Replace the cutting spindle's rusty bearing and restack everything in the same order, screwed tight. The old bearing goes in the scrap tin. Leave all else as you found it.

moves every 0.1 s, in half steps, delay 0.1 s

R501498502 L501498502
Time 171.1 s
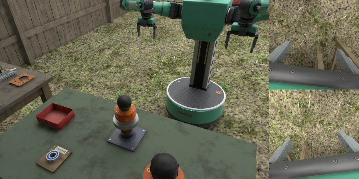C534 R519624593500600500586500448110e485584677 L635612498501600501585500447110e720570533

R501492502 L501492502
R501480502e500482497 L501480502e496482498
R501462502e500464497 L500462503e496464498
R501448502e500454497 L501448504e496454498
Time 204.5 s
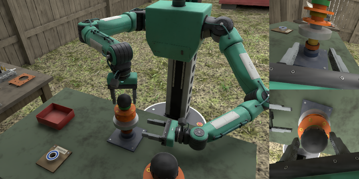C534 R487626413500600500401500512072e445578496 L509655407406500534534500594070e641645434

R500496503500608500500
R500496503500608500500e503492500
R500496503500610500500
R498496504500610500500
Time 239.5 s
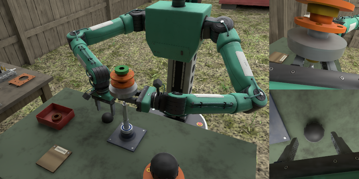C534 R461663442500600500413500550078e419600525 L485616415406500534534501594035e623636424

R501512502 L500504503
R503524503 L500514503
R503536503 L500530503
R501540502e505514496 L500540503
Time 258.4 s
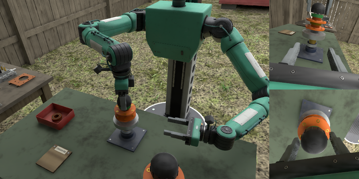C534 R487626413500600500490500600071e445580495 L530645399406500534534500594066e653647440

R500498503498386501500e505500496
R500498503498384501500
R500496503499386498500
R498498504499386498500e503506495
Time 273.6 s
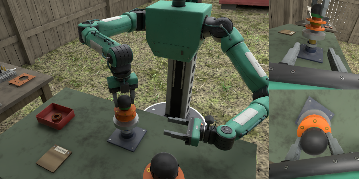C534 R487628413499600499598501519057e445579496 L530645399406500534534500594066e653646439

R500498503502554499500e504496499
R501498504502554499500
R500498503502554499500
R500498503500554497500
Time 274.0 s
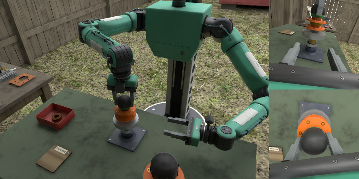C534 R487628413499600500598501481057e445579495 L530645399406500534534500594066e653646439

R500498503499554498500
R500498503499550498500
R500498503499540498500e503496497
R500498503499528498500
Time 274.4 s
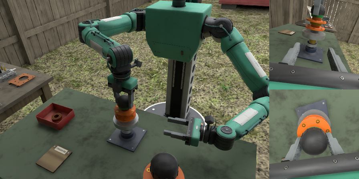C534 R487628413500600500582500443057e445579495 L530645399406500534534500594066e653646439

R500498503499520498500
R500498503500500500500
hold
hold
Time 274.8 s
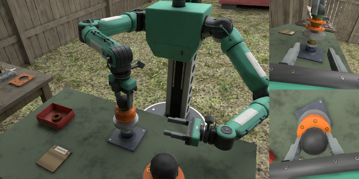C534 R487628413500600500574500433057e445578495 L530645399406500534534500594066e653646439

hold
hold
R500498503500512500500
R500498503500530500500
R500498503500542500500
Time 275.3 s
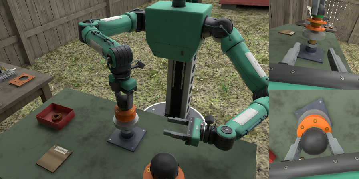C534 R487628413500600500573500432057e445578495 L530645399406500534534500594066e653646439

R500498503500542500500
R500498503500536500500
R500498503500532500500
R500498503500522500500e503494500
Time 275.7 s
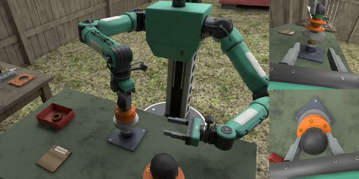C534 R487628413500600500552500415057e445578495 L530645399406500534534500594066e653646439

hold
hold
hold
R500498503500506500523
hold
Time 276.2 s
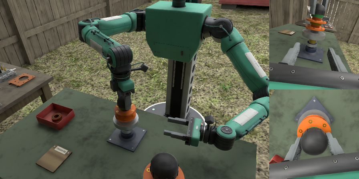C534 R487628413500600500548500413057e445577496 L530645399406500534534500594066e653646439

hold
hold
hold
hold
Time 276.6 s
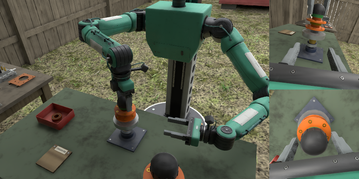C534 R487628413500600500547500412080e445577496 L530645399406500534534500594066e653646439

R500496503
R500484503
R500466503
R498440504
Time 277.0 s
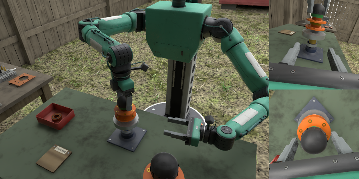C534 R487626413500600500546500411080e445577496 L530645399406500534534500594066e653646439

R498418507
R494406521
R487408540e486454523
R479424564e465460541
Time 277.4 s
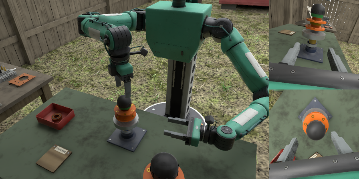C534 R487610415500600500546500411080e446570497 L530645399406500534534500594066e653646439

R475438580
R474452586
R476460582
R481470564
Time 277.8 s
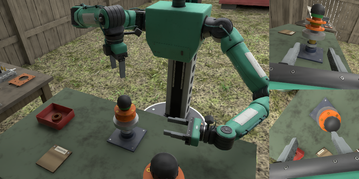C534 R482598431500600500546500411080e436563507 L530645399406500534534500594066e653646439

R487480543
R496490522
hold
hold
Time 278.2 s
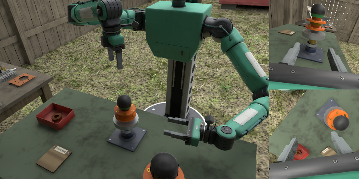C534 R480594439500600500546500411080e431562514 L530645399406500534534500594066e653646439

hold
hold
hold
hold
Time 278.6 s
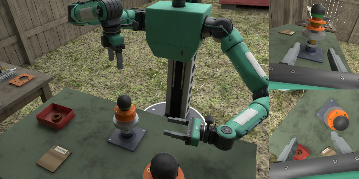C534 R480594438500600500546500411080e431562514 L530645399406500534534500594066e653646439

hold
hold
hold
hold
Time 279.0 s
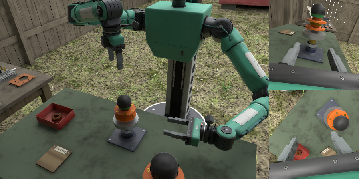C534 R480594438500600500546500411080e431562514 L530645399406500534534500594066e653646439

done
